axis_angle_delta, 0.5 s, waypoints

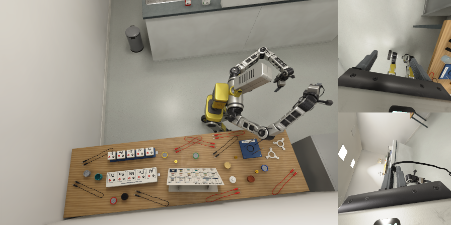R 431 -129 1508, 58 79 -20, 35 -47 -81, 11. L 430 180 1031, 0 0 -100, 0 -100 0, 90. Base. Camera -321 -845 2467, -11 41 -91, 99 15 -5

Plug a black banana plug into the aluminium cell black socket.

right position: -0.1 0.0 0.1; rotation: -0.32 -0.91 -0.27 0.1; gripper: 0.0
left position: -0.1 0.0 0.0; rotation: -0.01 -0.99 -0.15 0.1
base: -11.9 -0.2 1.2
